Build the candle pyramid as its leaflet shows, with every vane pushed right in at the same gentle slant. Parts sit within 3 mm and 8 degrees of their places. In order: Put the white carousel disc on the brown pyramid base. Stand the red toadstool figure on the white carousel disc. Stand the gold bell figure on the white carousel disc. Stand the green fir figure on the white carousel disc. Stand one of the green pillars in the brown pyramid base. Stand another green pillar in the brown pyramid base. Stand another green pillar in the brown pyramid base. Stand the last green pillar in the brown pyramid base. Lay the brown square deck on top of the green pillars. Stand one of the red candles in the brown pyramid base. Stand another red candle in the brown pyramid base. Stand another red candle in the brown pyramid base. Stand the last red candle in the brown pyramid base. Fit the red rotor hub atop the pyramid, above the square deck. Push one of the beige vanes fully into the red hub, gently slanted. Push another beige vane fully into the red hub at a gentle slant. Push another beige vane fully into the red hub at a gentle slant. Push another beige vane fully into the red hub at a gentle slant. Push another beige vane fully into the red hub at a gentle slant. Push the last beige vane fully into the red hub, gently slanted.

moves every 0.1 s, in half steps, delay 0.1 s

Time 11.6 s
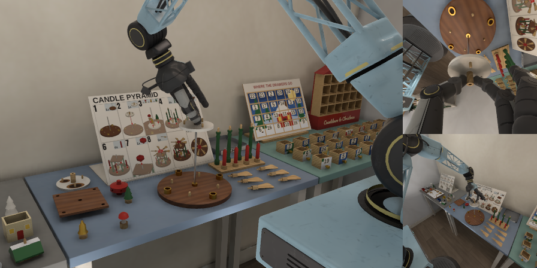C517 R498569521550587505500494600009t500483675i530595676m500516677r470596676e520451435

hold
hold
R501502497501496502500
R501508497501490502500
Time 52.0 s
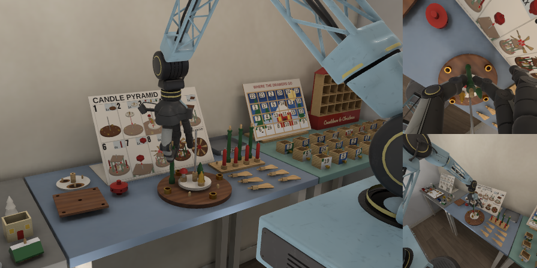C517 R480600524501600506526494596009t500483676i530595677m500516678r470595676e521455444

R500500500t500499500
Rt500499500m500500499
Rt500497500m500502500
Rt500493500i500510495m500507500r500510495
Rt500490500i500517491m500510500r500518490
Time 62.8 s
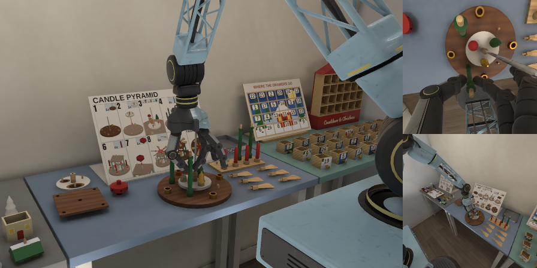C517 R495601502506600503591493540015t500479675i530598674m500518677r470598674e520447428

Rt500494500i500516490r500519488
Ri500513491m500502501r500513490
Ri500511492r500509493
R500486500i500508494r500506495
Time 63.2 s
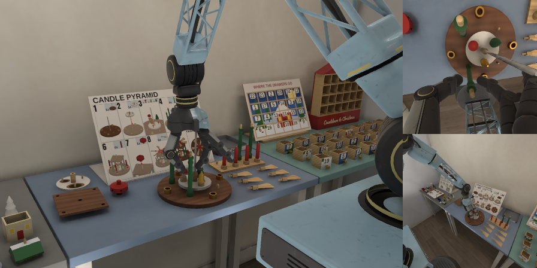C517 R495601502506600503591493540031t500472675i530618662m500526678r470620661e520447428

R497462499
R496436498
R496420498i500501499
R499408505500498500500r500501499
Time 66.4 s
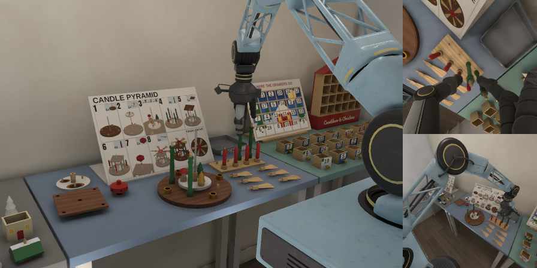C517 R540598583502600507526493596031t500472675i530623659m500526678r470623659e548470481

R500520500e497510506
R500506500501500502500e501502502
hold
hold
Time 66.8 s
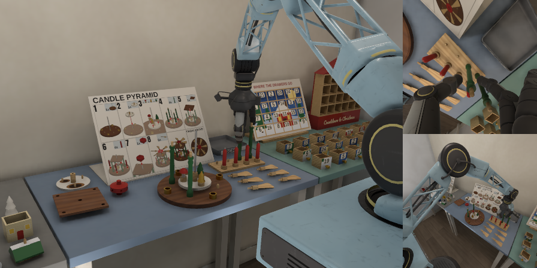C517 R540602583501600507526493596031t500472675i530623659m500526678r470623659e548472482

Rt500501501i500502498m500498500r500502498
Rt500504501m500494500
Rt500504500
Rt500506500m500494500
Rt500506500m500494500
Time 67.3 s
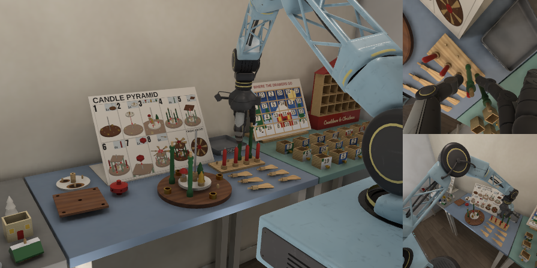C517 R540602584501600507526493596024t500474676i530622659m500522678r470622659e548471482

Rt500505500m500494500
Rt500505500m500494500
Rt500506500m500494500
Rm500494500
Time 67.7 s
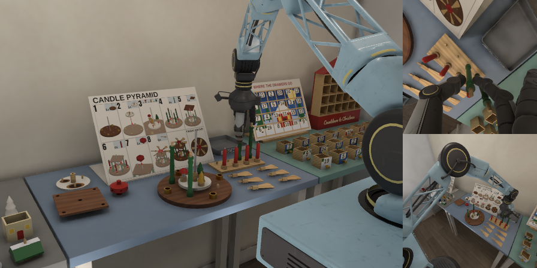C517 R540602584501600507526493596010t500481676i530622660m500515679r470622660e548471482

Rt500503499m500494498
Rt500507496i500499500m500487493r500499500
Rt500512494i500495504m500480489r500495504
R500496500t500513494i500493506m500480490r500493506
R500480500t500513495i500494505m500480491r500494505
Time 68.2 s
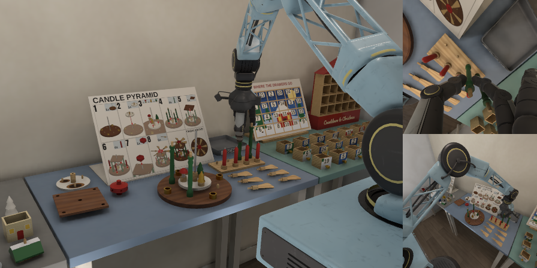C517 R540602584501600507526493596007t500482676i530617663m500512678r470617663e548471482

R500458500i500495503r500495503
R499434494i500496503r500495503
R495416484i500498501
R485414455
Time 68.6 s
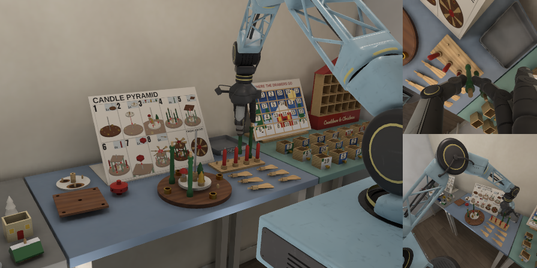C517 R540594583501600507526493596006t500483675i530607671m500512678r470607671e549467479

R474424425
R465452400499502498500i500496502r500505497
R459482387i500494503
R459504383
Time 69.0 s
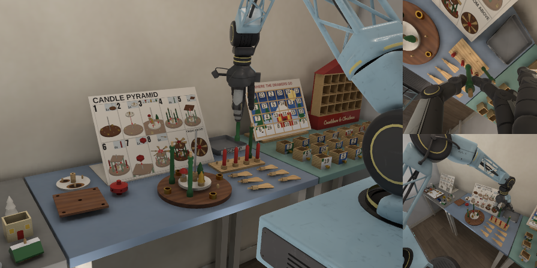C517 R535579569501600508526492596006t500483675i530607670m500512678r470603673e548453464

R459512383i500494503
R459514383i500494503
R458518385
R462518392i500495502
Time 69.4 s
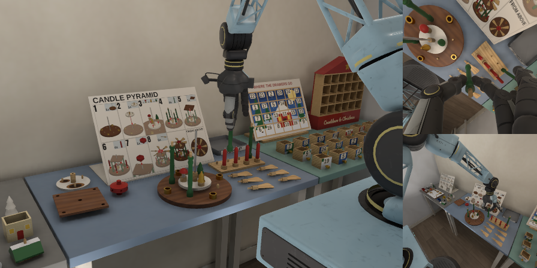C517 R525581540502600508527492596006t500483675i530599675m500512678r470608670e546441445

R466522399498502501500
R470530413
R475538429
R486544460
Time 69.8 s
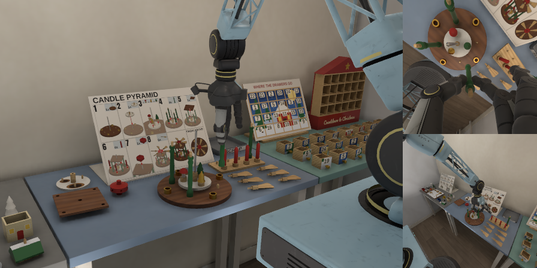C517 R519586522501600508527492596006t500483675i530595676m500512678r470608670e545438438

R496544486
R500530500
hold
R500498500500500500500
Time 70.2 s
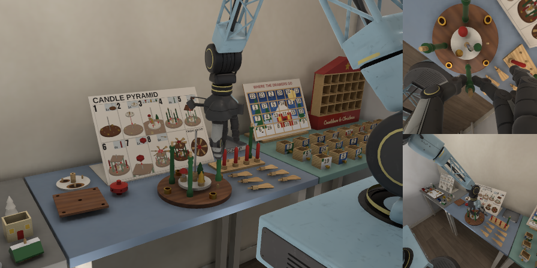C517 R517594517501600507527493596006t500483675i530595676m500512678r470608670e541440439

hold
R501502502
R501508502497500499500
R501516502
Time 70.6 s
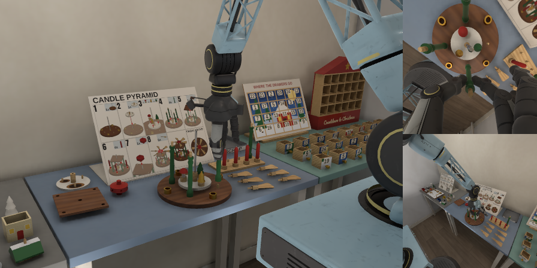C517 R517595517501600507527493596006t500483675i530595676m500512678r470608670e541440440

R499518503
R500516500
hold
hold
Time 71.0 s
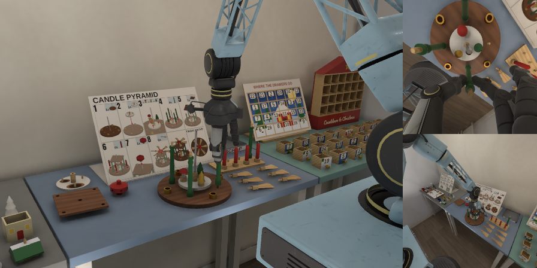C517 R517598517502600506527494596006t500483675i530595676m500512678r470608670e540442442

R500500500
hold
hold
R500504500
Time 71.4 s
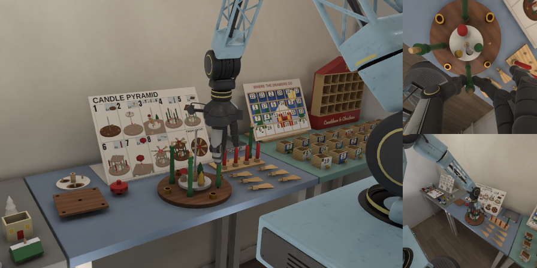C517 R517598517502600506527494596006t500483675i530595676m500512678r470608670e540442442

R500510500
R500512500
R499510498
R499506498
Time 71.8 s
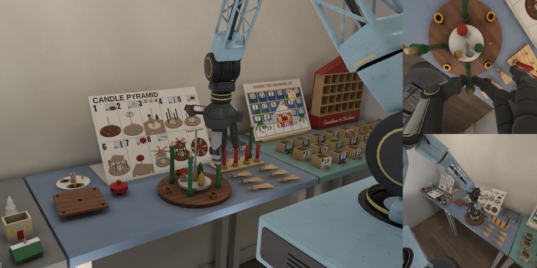C517 R517600517502600506527494596006t500483675i530595676m500512678r470608670e539443443

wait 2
Rt500510496m500485494
Rt500503499m500495498
Rt500499500m500501500
hold
Rt500499500
Rt500499500m500500499
Rt500497500m500502500
Rt500492500i500510495m500509500r500506496
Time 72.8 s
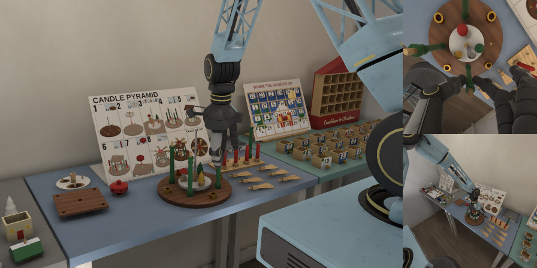C517 R517601517502600506527494596010t500481676i530595676m500515678r470608670e539443443

Rt500489500i500517491m500512500r500507495
Rt500492500i500517490m500509500
Rt500497500i500516489r500506496
Ri500514490r500505496
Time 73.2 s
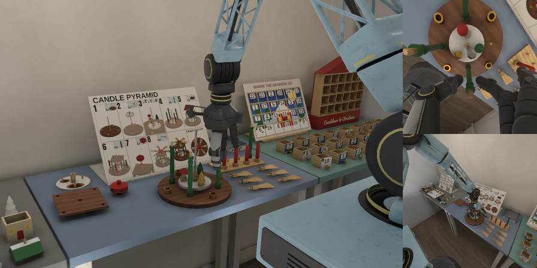C517 R517601517502600506527494596031t500471676i530611667m500525678r470614666e539443443

R500496500i500511492r500506495
R500472500i500506495r500509493
R499444498
R500420496
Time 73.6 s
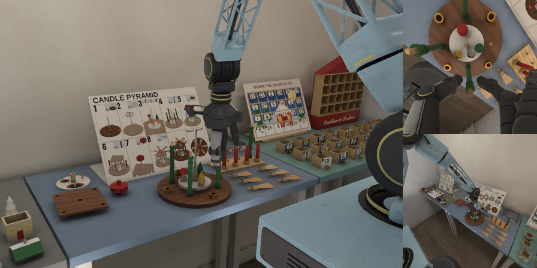C517 R517597517502600506527494596031t500471676i530623658m500526678r470622660e541440440

R503412501498498501500i500501499
R517418534498492501500
R535432572499486498500
R547462600499482498500
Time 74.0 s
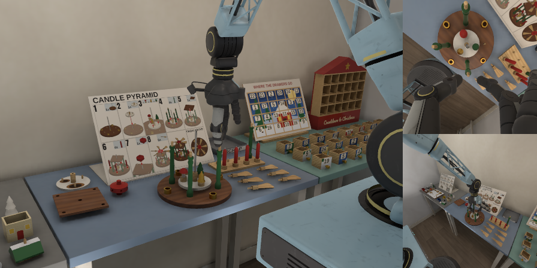C517 R518581519501600506525494597031t500471676i530624657m500526678r470623658e547435434

R553488610500480500500
R556506616500478500500
R557514617500478500500
R555516614501480502500
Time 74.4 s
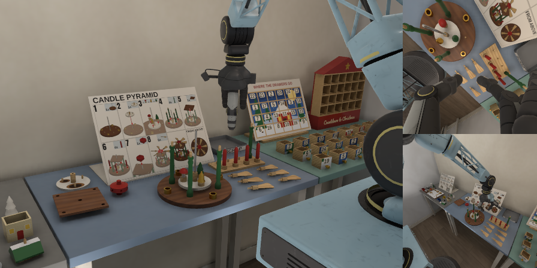C517 R529576542501600506510494599031t500471676i530625657m500526678r470623658e551440447

R557516613503480501500
R556514611503478501500
R554516612503478501500
R551518607503480501500
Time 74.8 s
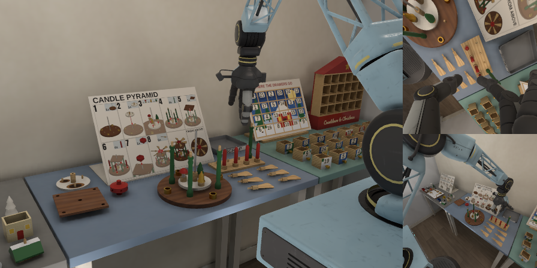C517 R542580569499600505492495600031t500471676i530625657m500526678r470623658e557454469

R548520597503482501500
R534524573503488501500
R520528546503492501500
R507518519
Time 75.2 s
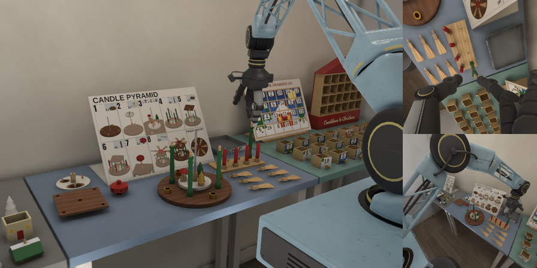C517 R551585588499600505481494598031t500471676i530625657m500526678r470623658e561465482

hold
hold
hold
hold
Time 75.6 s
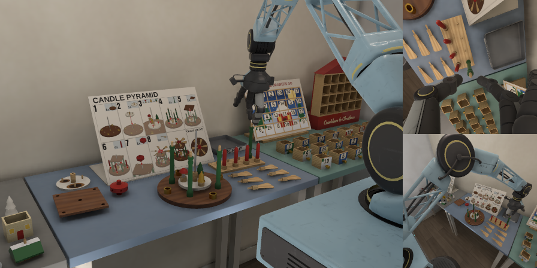C517 R551586589498600506479494598031t500471676i530625657m500526678r470623658e562466482

R501522502
R499544503
R499560503
R499556503
